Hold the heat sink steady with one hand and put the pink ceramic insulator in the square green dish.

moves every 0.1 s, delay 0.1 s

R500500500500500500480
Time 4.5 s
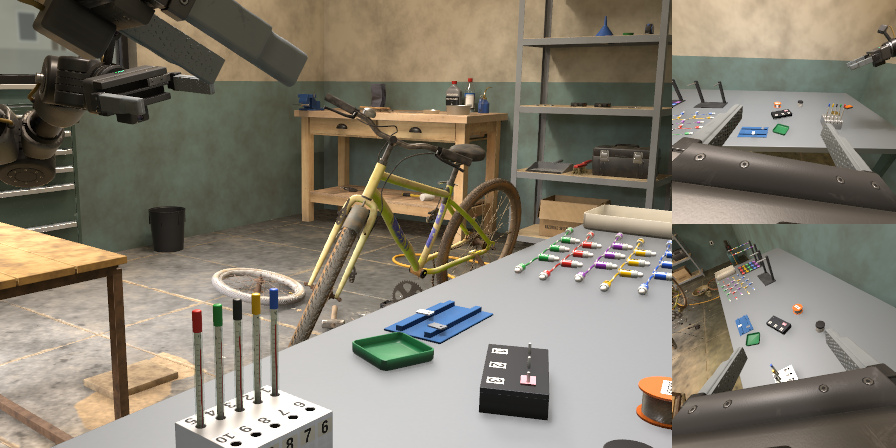C511 R485500373574550545552501414110e397464291 L447507498578507438438520424110e359534584

R502502502500499500500
R505504505499498501500
R511510509498496502500
R517516515497494502500
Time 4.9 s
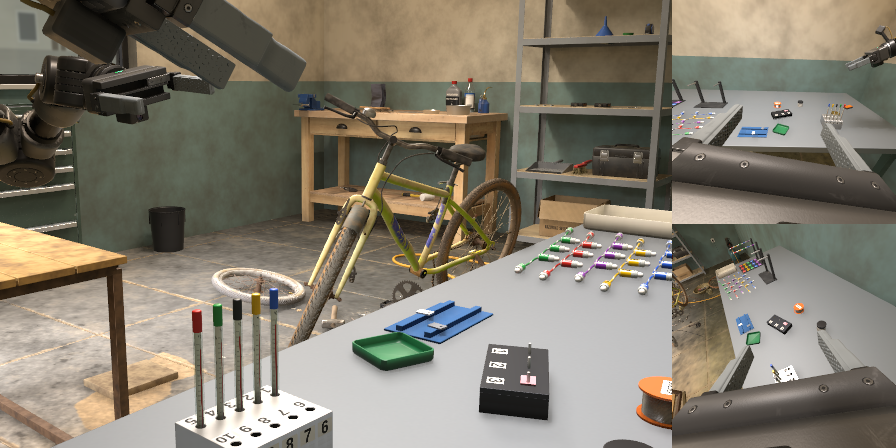C511 R487502375572551547554500416090e401466291 L447507498578507438438520424110e359534584

R524523521495491503500
R529527525494489504500
R532530526493488505500
R533531528493488505500
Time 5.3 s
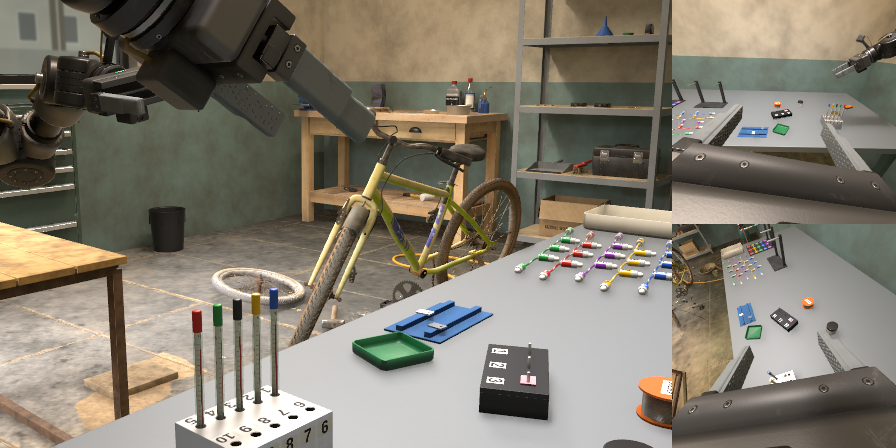C511 R499513384561559553567497425090e425489298 L447507497578507438438520424110e359534584

R532530529493488505500
R530530529493488505500e545527540
R531530529493488504500e539512537
R532530528493488504500e536502536
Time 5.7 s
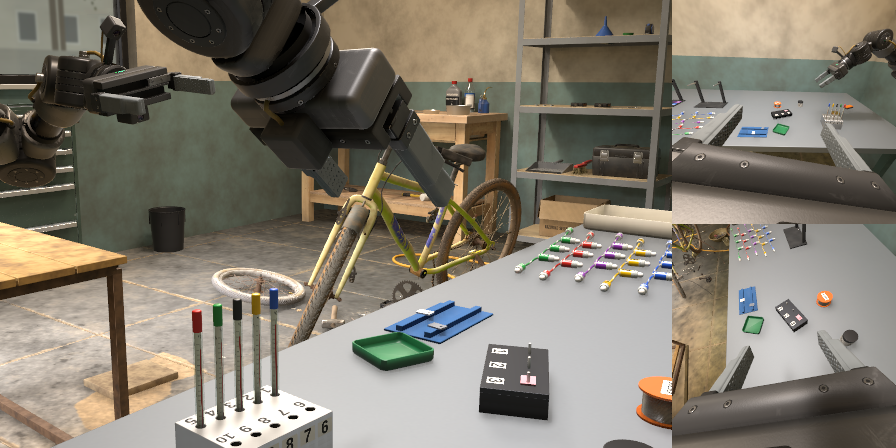C511 R512526396546568557579496439090e445503314 L447507498578507438438520424110e359534584

R532529527493488504500e534500538
R532529526493488504500e533495540
R532531526493488504500e532492543
R532531525493489504500e531490547
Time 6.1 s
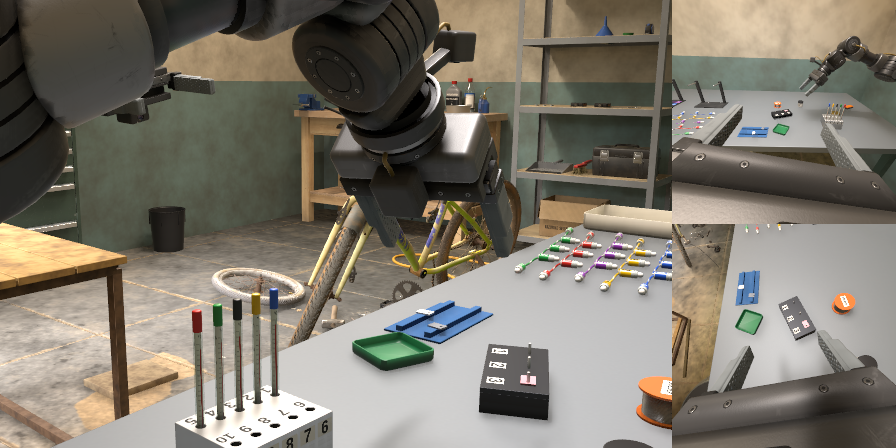C511 R525539407531576557589497455090e459502331 L447507498578507438438520424110e359534584

R531532525493489504500e531485552
R530533524493489504500e528478556
R528532520494491503500e524478557
R525528515496494501500
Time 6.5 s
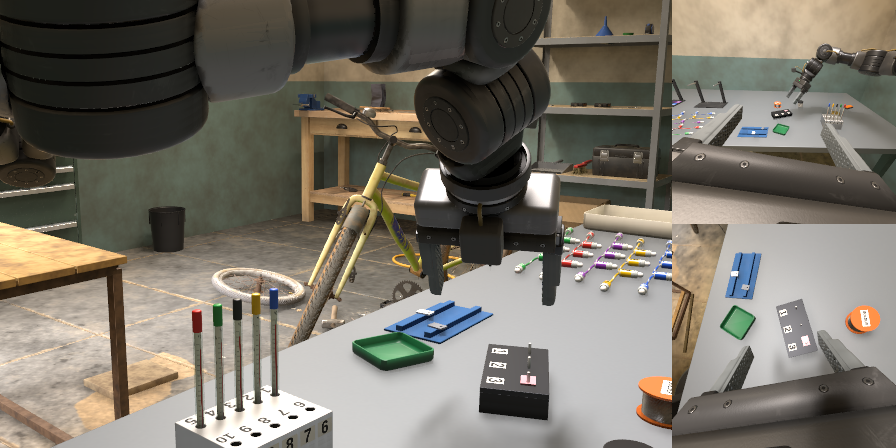C511 R537553418516583554596501471090e471494354 L447507498578507438438520424110e359534584

R520523510
R513517505498500499500
R508513501
R504509500
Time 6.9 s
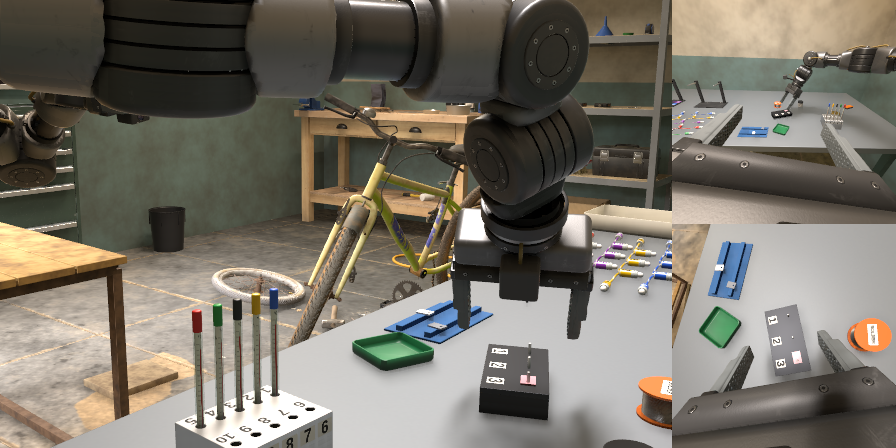C511 R543561421514584553596501473090e474494368 L447507497578507438438520424110e360534584

R502505500
hold
hold
R500501500
R500505500
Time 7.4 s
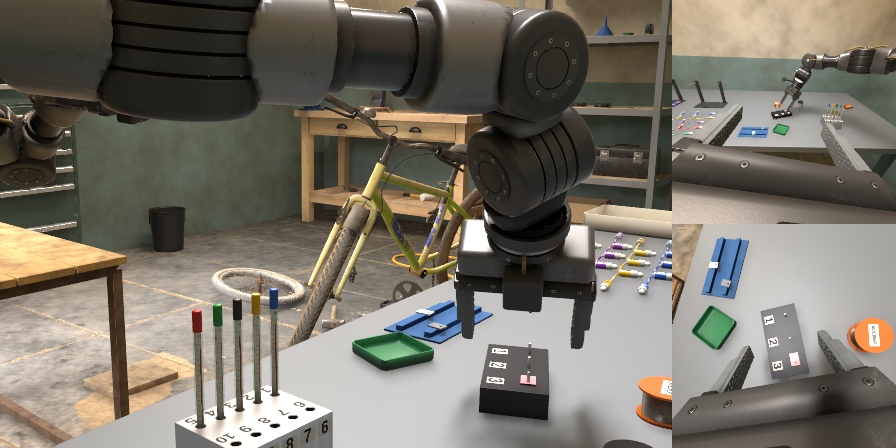C511 R543562421515584552596500473090e474495369 L447507498578507438438520424110e360534584

R500510501
R500517502
R500522503501500500500
R499522503
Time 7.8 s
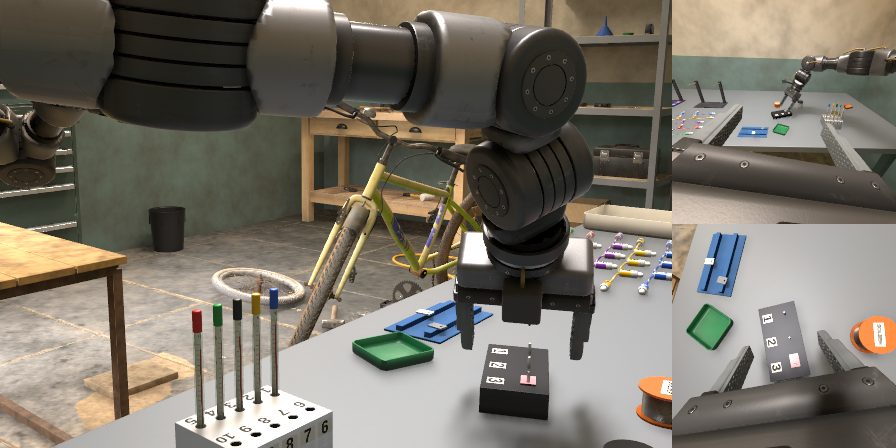C511 R543567422515584552596500473090e474498371 L447507498578507438438520424110e359534584

R500518502500500500461
R500512501
R500508502
hold
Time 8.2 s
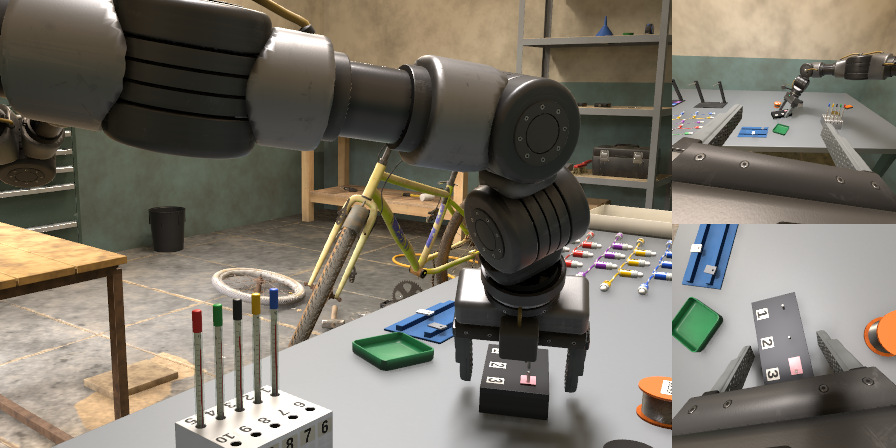C511 R543574423514584553596500473073e474501374 L447507498578507438438520424110e360534584

R500501500
hold
hold
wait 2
R500496499
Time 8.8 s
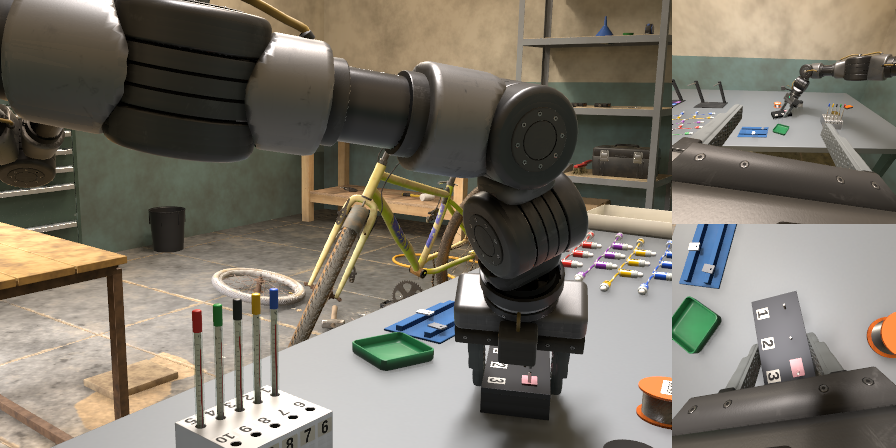C511 R543575423514584553596500473062e474501374 L447507498578507438438520424110e359534584

R498491500
R494482501500496499500
R489477502501491499500
R483477503501486500500
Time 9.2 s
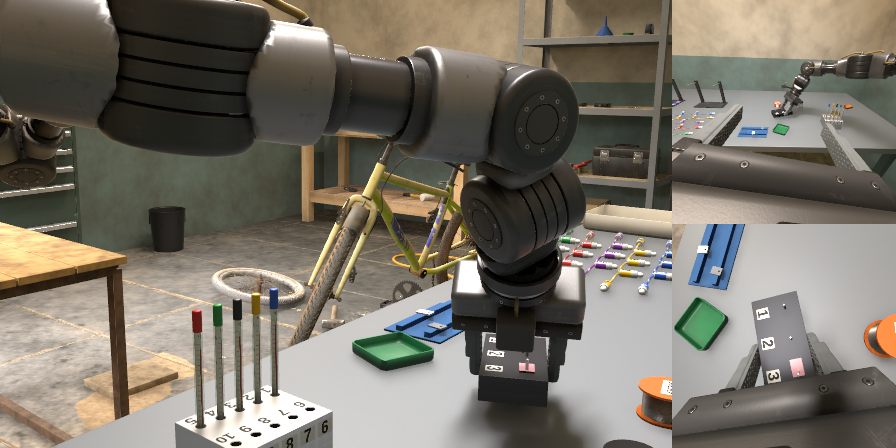C511 R541569423512584553598499479062e474498370 L447507497578507438438520424110e360534584

R479482504500483501500 L500500500500500500477
R477487505500481500500 L502504497500500501500
R475490505500481500500 L505508491501499503500
R474492503500481500500e501487496 L510515482502499506500
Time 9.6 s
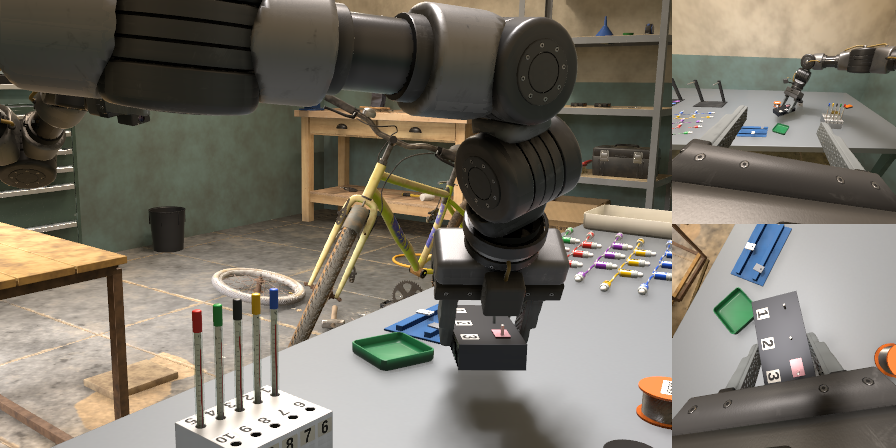C511 R532563425498584555600500504062e474493370 L448509496578509439438519424087e362535583

R474493503500482500500e501486495 L516522474503499508500
R473496503500481501500e500485498 L521530467504498510500
R474497503500481501500e501485501 L523534464504498512500
R473498503500481500500e500487500 L523536462504497513500
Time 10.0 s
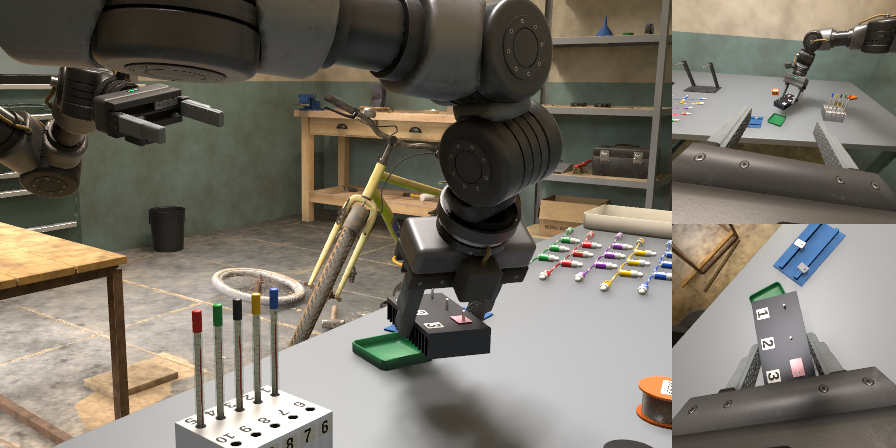C511 R521562427483584552595500531062e475488368 L456520483577523441437514423087e379538573

R473498503500482500500e501487501 L523534462504497512500
R473500503500482500500 L522535461505498512500
R473502503500481500500 L522536462505498513500
R474504503500481500500e500492508 L523536463504497513500
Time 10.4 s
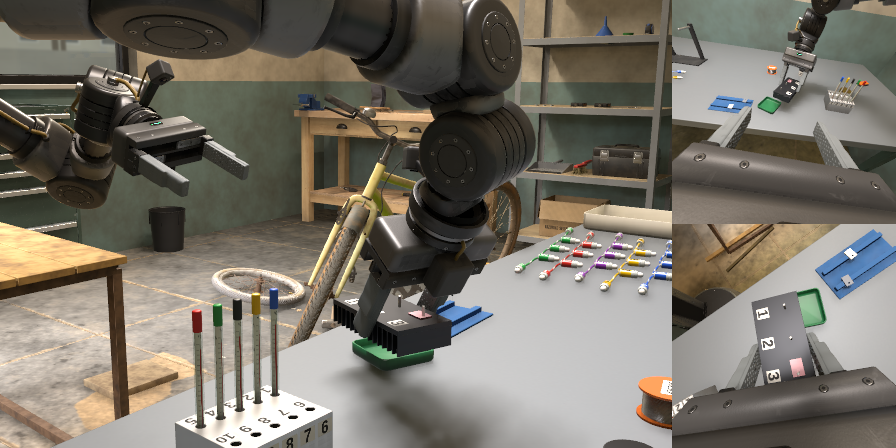C511 R508562428469584544581500558062e475483369 L466537465573542446438508422087e396540557

R475507502500481501500e502489511 L524536462504497513500
R477509502500481501500e502490515 L523536462505498513500
R479513501500483500500e501497514 L522534464504498512500
R483517501500487500500e500505512 L521533467503498510500
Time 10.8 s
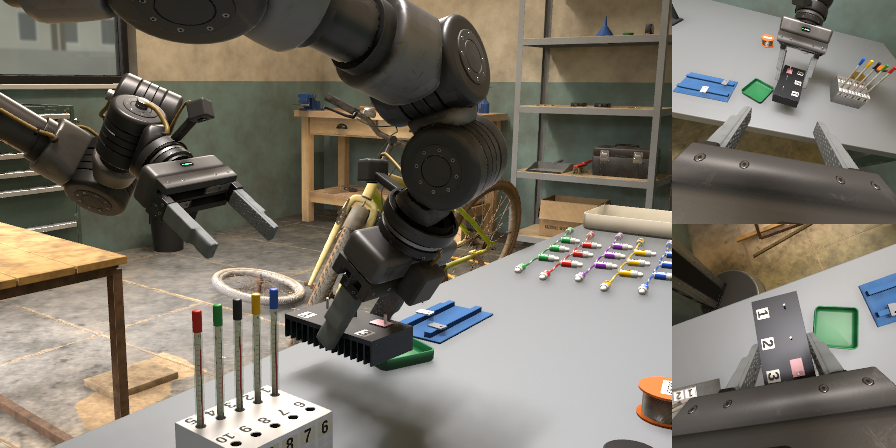C511 R500566429459584536566500576062e475480375 L475550451567556451440502420087e409539539

R487520501500491500500e501508509 L519530470503498507500
R492518501 L515524477502499504500
R497511501 L511516485
R499507501 L507510492
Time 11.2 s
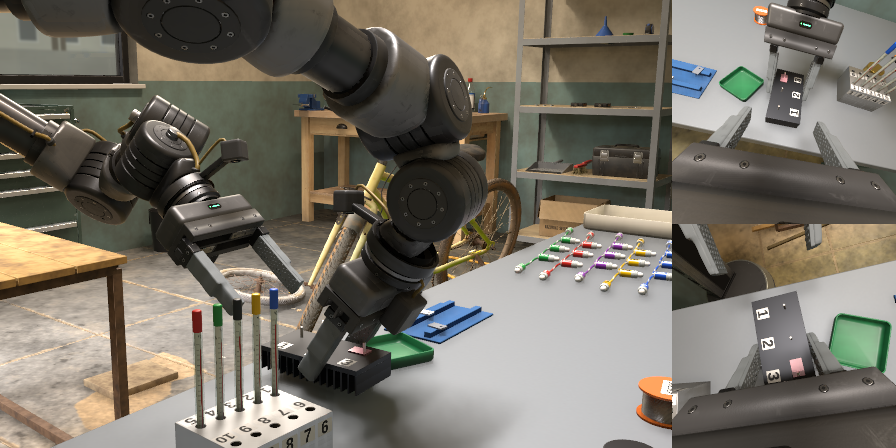C511 R497573429456584532559500581062e476484377 L482560441564562454441501419087e413540528

R499506500 L503506496
L502502499
R500501500
hold
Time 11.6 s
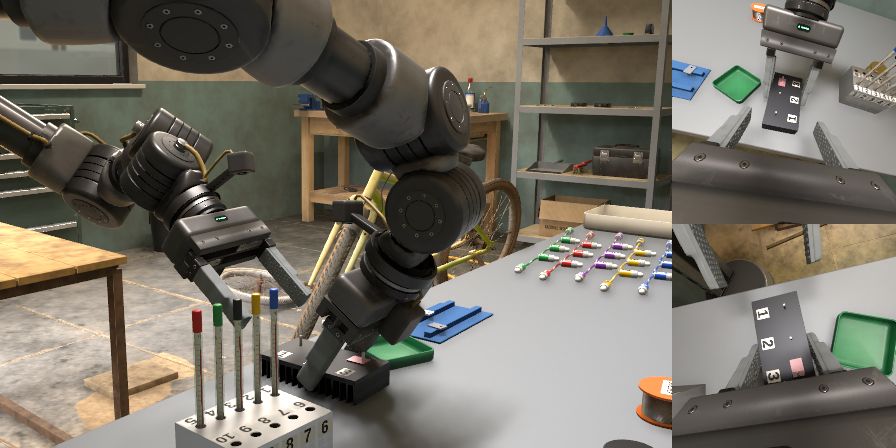C511 R496575429456584532559500580062e476485377 L483562439564562454441500419087e412541527

hold
R500499500
hold
hold
L499500500
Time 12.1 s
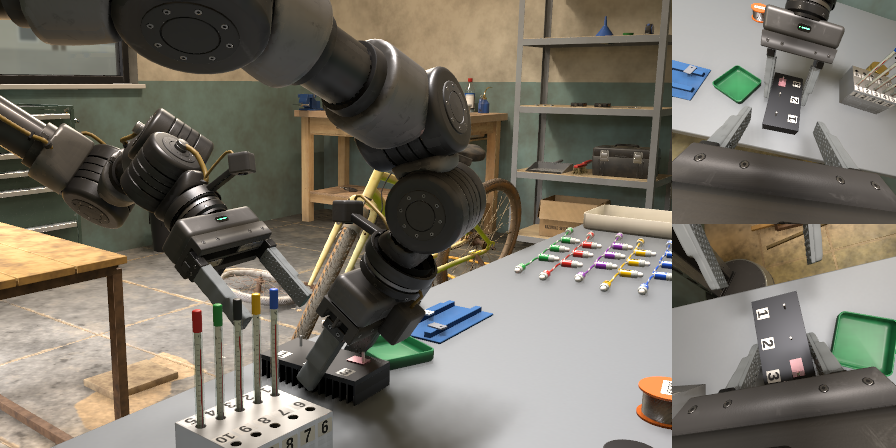C511 R496575429456584532559500580062e476485377 L483562439564561454441500419087e412541527

R500500500500500500518
hold
hold
hold
hold
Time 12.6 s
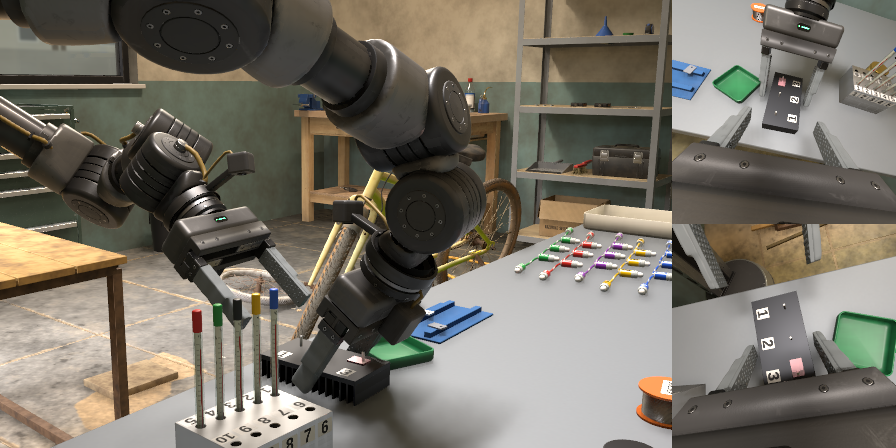C511 R496575429456584532559500580080e476485377 L483562439564561454441500419087e412541527

hold
R500498500
R500494500
R500488500
R499481501500502500500
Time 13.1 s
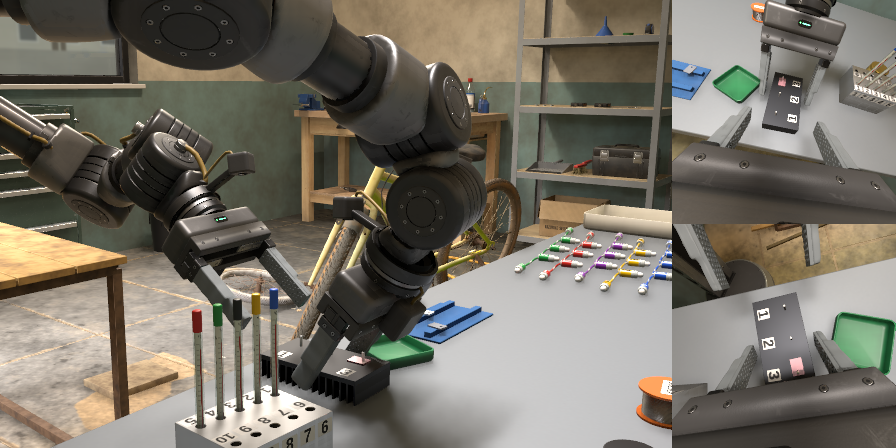C511 R497572429456584532559500580080e476483377 L483562439564561454441500419087e412541527

R500479501500508500460
R501483501499518500460
R502488502499525500460
R503490502499529500466
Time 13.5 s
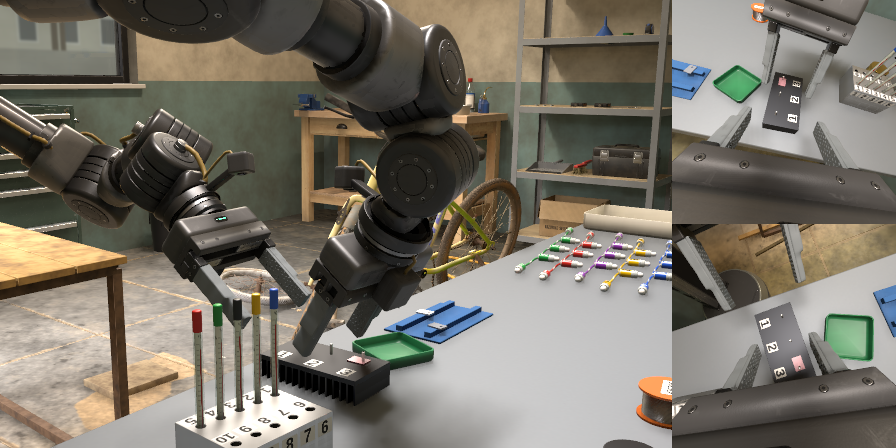C511 R497565430465584540576501565053e474481365 L483562439564561453441500419087e412541528

R504490502500529500500
R504490502500530500500
R505491501499530500500
R506491500499529500500
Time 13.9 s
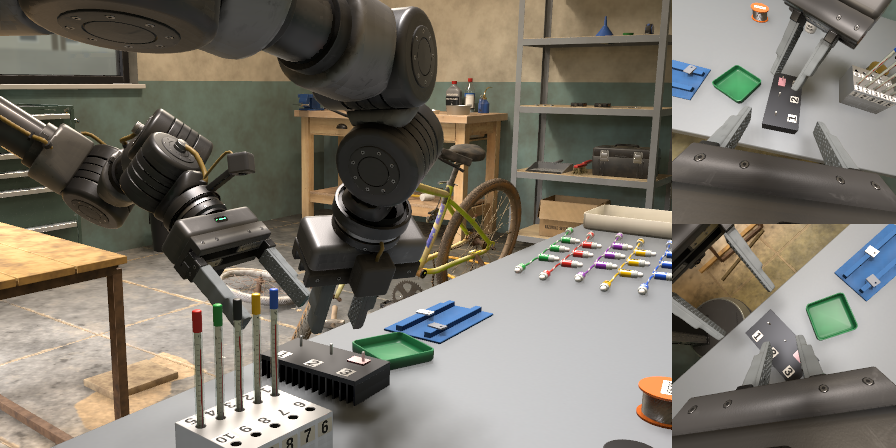C511 R499561431485585550596501527034e470485350 L483562439564561453441500419087e412541527

R507492500499529500500 L501501499
R509494499499529499500 L504505498
R510498498499530499500 L508511495
R509503498499530500500 L512518491
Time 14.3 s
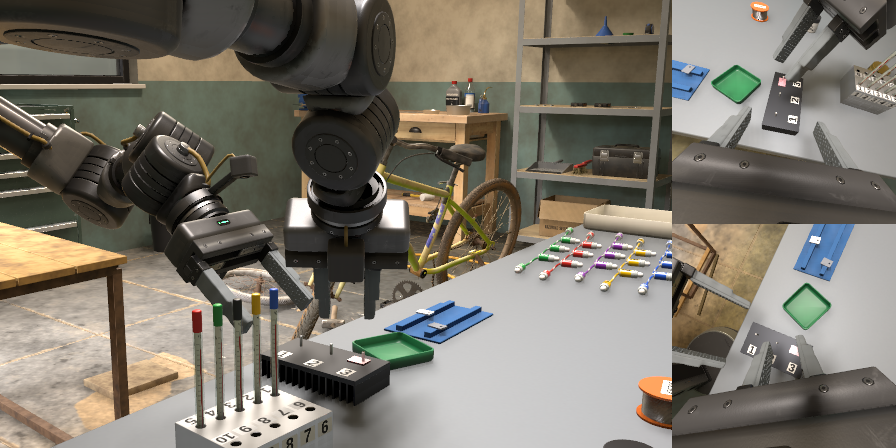C511 R502559430507586550599500485034e467486343 L484564438564562454441500419087e412541526

R508507498500529500500 L514522489499500501500
R506509498499529500500 L514520491
R504511498499526500500 L511516493500500500464
R502512500500516500500 L507510495
